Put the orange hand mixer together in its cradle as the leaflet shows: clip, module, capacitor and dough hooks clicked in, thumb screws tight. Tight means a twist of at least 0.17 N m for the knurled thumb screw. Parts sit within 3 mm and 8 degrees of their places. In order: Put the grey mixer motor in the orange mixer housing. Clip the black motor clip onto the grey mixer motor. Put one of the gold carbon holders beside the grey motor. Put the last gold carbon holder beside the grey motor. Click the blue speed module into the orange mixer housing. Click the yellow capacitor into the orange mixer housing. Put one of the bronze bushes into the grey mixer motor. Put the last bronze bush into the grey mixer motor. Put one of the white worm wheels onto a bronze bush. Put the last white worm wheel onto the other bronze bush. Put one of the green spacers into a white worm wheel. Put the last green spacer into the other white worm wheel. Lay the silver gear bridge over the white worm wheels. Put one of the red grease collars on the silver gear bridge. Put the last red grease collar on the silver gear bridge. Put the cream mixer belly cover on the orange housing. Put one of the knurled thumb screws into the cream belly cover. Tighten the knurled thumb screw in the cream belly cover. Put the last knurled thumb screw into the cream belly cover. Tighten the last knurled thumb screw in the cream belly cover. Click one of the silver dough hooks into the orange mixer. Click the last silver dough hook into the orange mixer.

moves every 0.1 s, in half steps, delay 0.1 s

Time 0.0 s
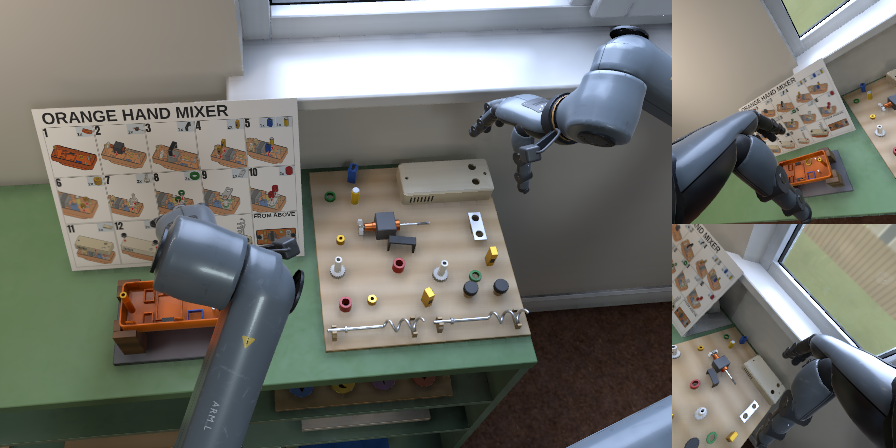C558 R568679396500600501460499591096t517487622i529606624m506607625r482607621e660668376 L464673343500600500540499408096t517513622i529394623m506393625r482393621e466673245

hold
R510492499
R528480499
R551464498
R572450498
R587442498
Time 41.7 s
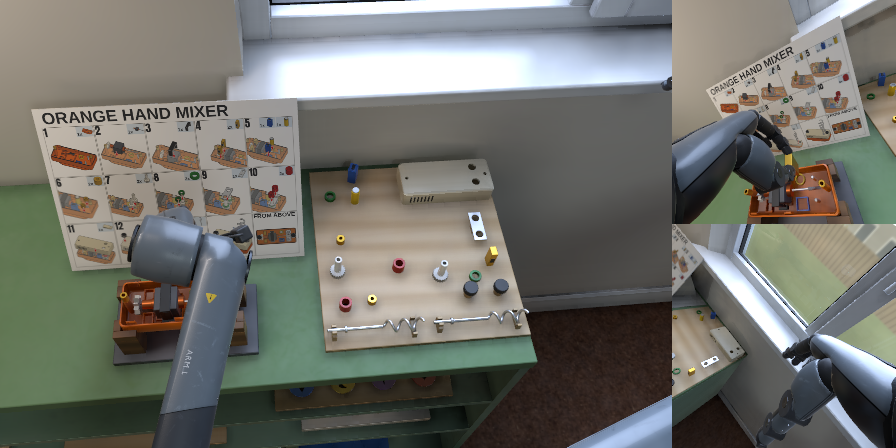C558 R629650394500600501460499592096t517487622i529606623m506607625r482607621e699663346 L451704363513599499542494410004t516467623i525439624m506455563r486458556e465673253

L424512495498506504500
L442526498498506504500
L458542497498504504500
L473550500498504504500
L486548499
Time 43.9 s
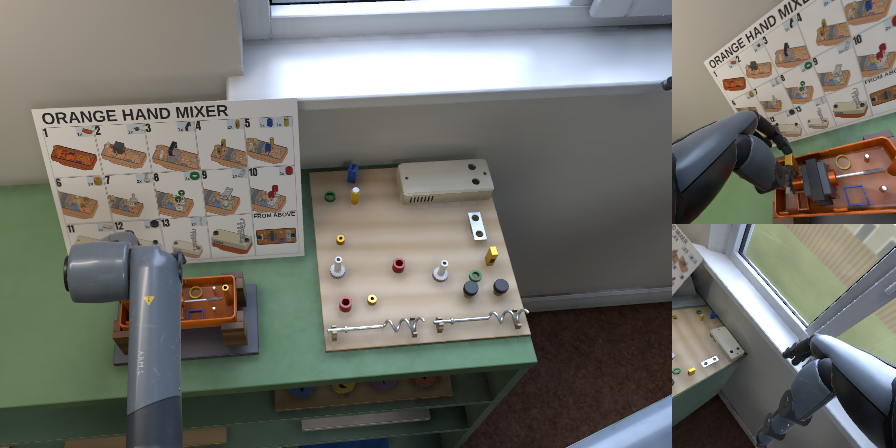C558 R629650394500600501460499592096t517487622i529606623m506607625r482607621e699663346 L430719361510599495541491409004t517467623i525439624m506455563r486458556e465680256

L500506500
hold
L502502499
L503502500
L503502503
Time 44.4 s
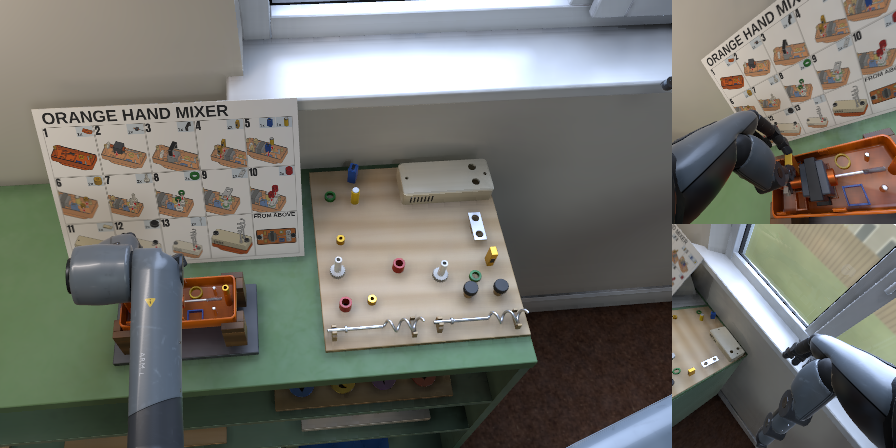C558 R629650394500600501460499592096t517487622i529606623m506607625r482607621e699663346 L431721361510599495541491409004t517467623i525439624m506455563r486458556e465680256

L504500505
L504500505
L503500503
L501500502502498499500
L499502498505498496500
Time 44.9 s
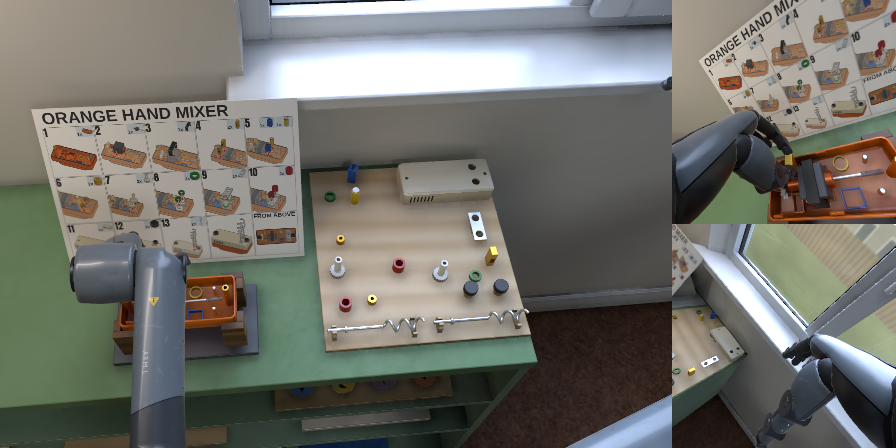C558 R629650394500600501460499592096t517487622i529606623m506607625r482607621e699663346 L431721362510599495541491409004t517467623i525439624m506455563r486458556e465681257

L495502497508500491500
L492502494511500488500
L492504494512500487500
L492504494512500487500
L491506492511500485500
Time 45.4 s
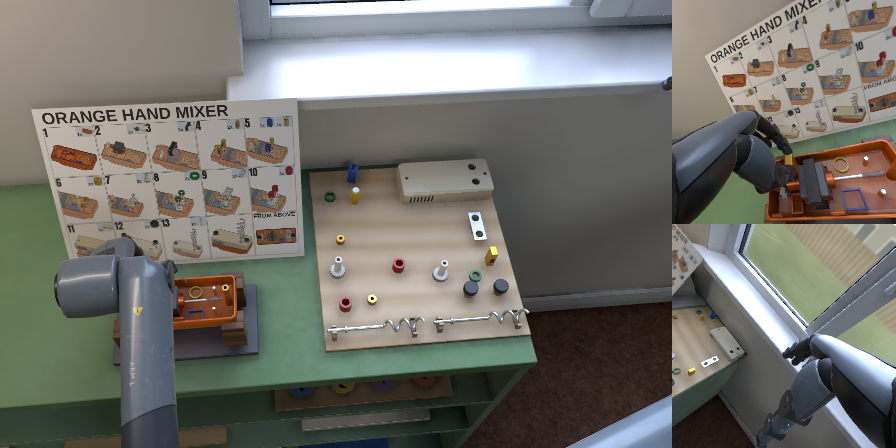C558 R629650394500600501460499591096t517487622i529606623m506607625r482607621e699663346 L430722361518598503541495409004t517467623i525439624m506455563r486458556e466682255

L493506492508500488500
L497506497
L499506498502500499500
L500504500
L500504500
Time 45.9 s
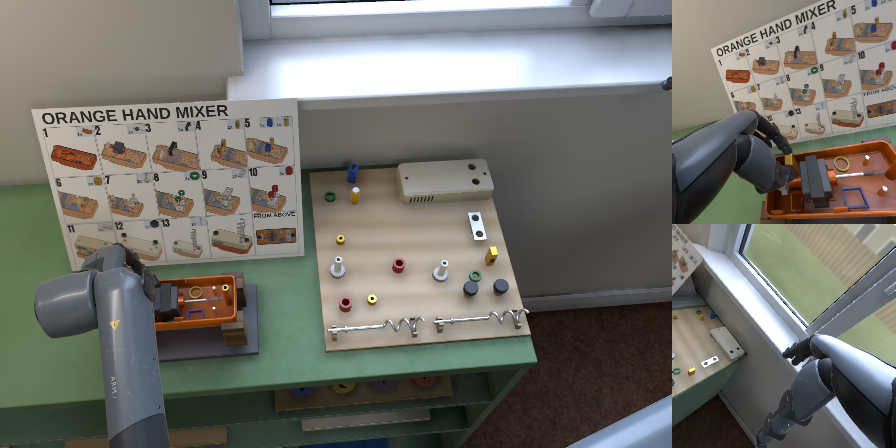C558 R629650394500600501460499592096t517487622i529606623m506607625r482607621e699663346 L429723360526596508541497409004t517467623i525439624m506455563r486458556e466684253

L500502500
hold
hold
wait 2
Lt502495499i500505499
Lt500501500i500501500
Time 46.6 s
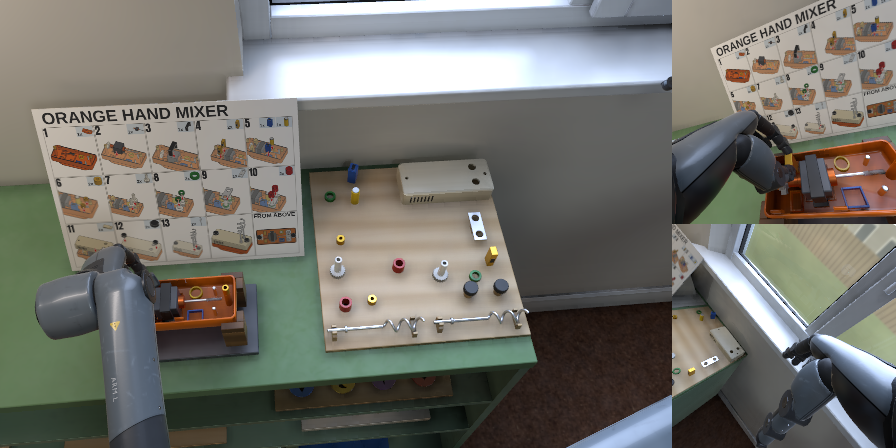C558 R629650394500600501460499592096t517487622i529606623m506607625r482607621e699663346 L429724360526596509541497409004t517467623i525439624m506455563r486458556e466684253

Li500499500
Lt500501500i500498500
Lt500501500i500498500
Lt500503500i500497500
Lt500506500i500495500m500501504r500501504
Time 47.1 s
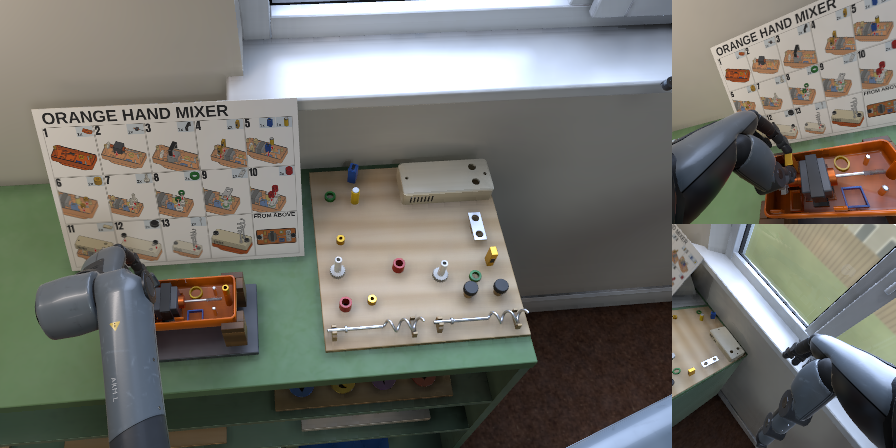C558 R629650394500600501460499592096t517487622i529606623m506607625r482607621e699663346 L429724360526596508541497409008t517470623i525436624m506455563r486458556e466684253

Lt500506500m500502507r500501505
Lm500501508r500501505
Lt500502501m500500506r500501506
L502490499t500501501i500499501m500499505r500501505
L503470500r500501504e496484498
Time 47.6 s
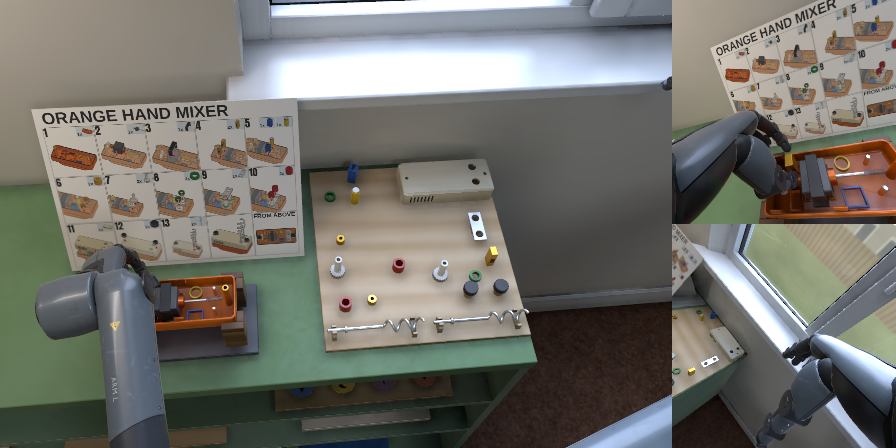C558 R629650394500600501460499592096t517487622i529606623m506607625r482607621e699663346 L429724360526596508541497409016t516476623i525432624m506456572r487459564e466684253

L518460503m500500502e495476494
L545462509500502503500r500500501
L573468513498502504500
L590470517498500504500
L598474518500500506500
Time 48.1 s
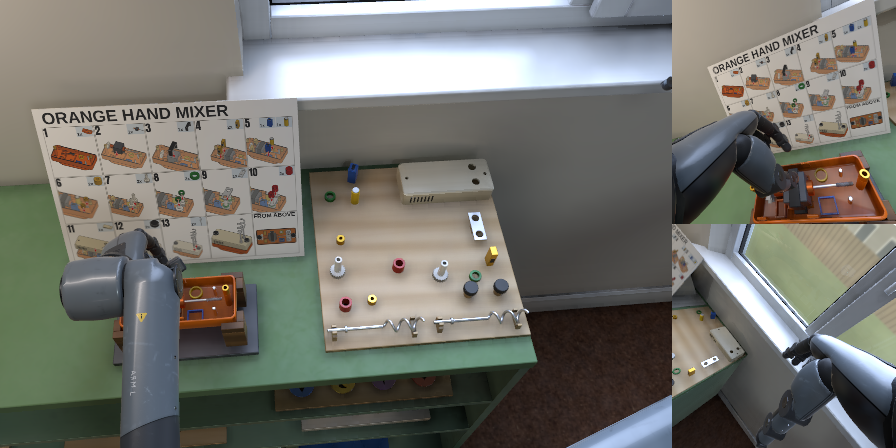C558 R629650394500600501460499592096t517487622i529606623m506607625r482607621e698663346 L440714362524597508540497409017t516476624i526431625m506456575r487460566e466679251

L602478519500502506500
L605484519498502504500
L605490519498502504500
L605498519500502506500
L604502521
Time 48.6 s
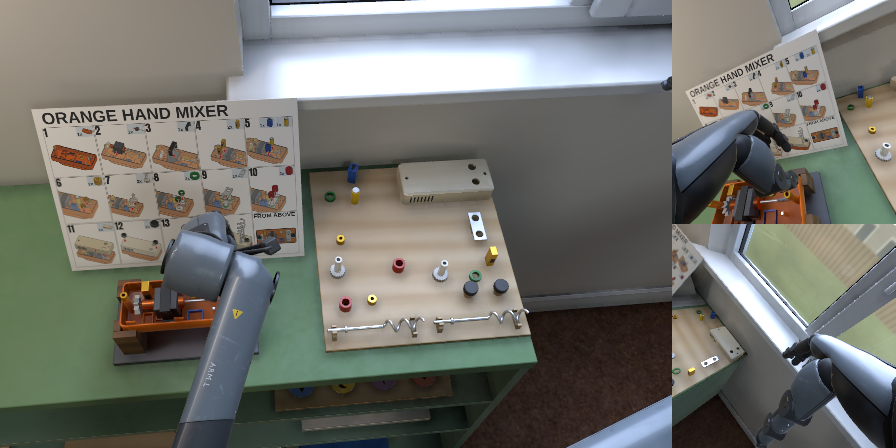C558 R629650394500600501460499592096t517487622i529606623m506607625r482607621e698663346 L468710367519598507540499408017t516476624i526431625m506456575r487460566e465677251

L604506521500502503500
L604508521500502506500
L605510519500502506500
L605512519500502506500
L602516519
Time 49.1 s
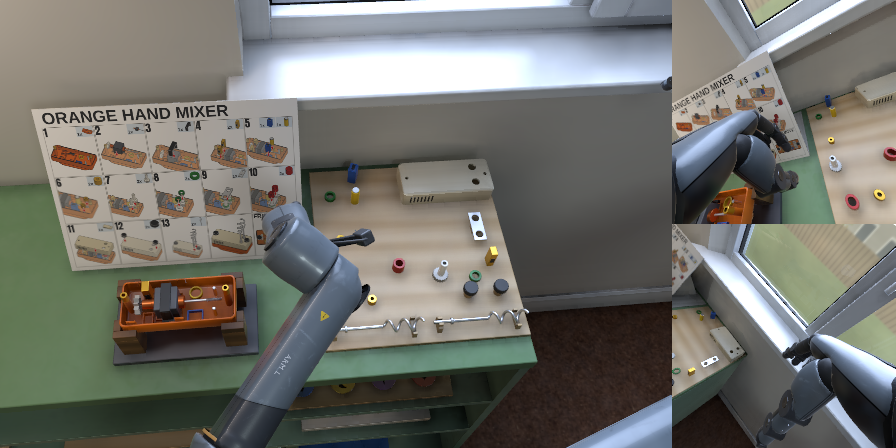C558 R629650394500600501460499592096t517487622i529606623m506607625r482607621e698663346 L496712372514599506538500408017t516476624i526431625m506456575r487460566e466684262

L602516519500502503500e515528569
L604516521500502506500e519528574
L604516521e528526580
L605518519500500506500
L604518518500500506500
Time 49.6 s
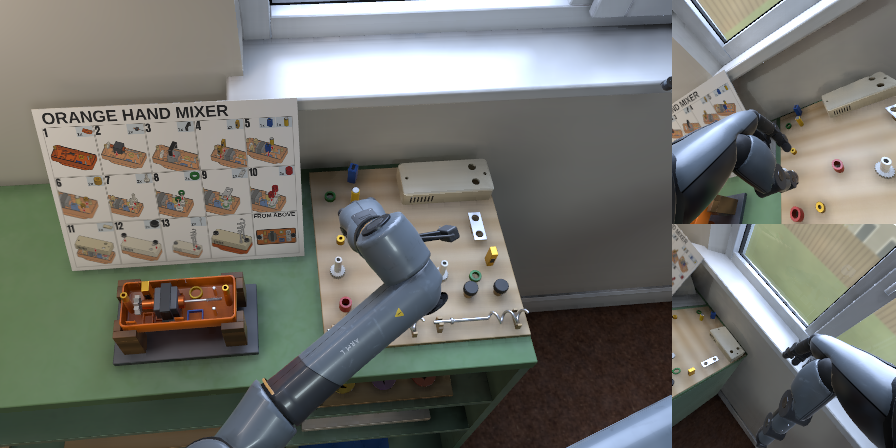C558 R629650394500600501460499592096t517487622i529606623m506607625r482607621e698663346 L524716378510599506537502407016t516476624i526431625m506456575r487460566e471692281

L602516519501502504500
L602516519501502504500
L604516521501502504500e557508580
L604516521500502506500
L598516518500502506500
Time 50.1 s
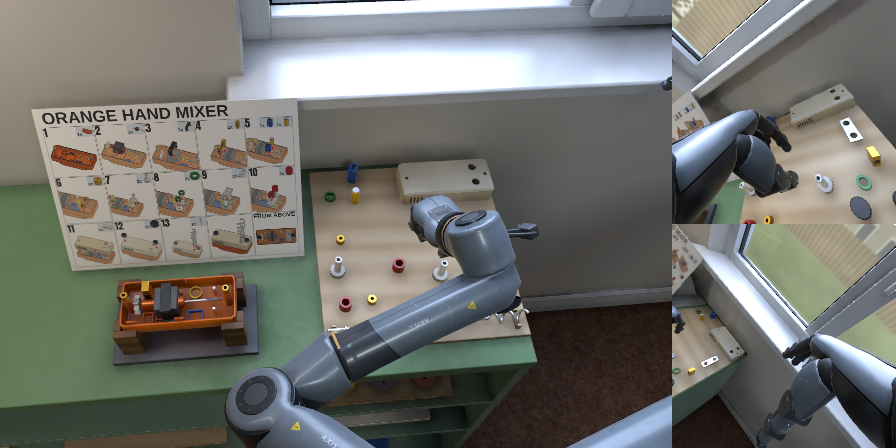C558 R629650394500600501460499592096t517487622i529606623m506607625r482607621e698663346 L552721383504600506536504407016t516476624i526431625m506456575r487460566e484697304

L590514517501502504500
L578514513
L569516511501500502500
L555518511501500502500e544496528
L539522508501502502500
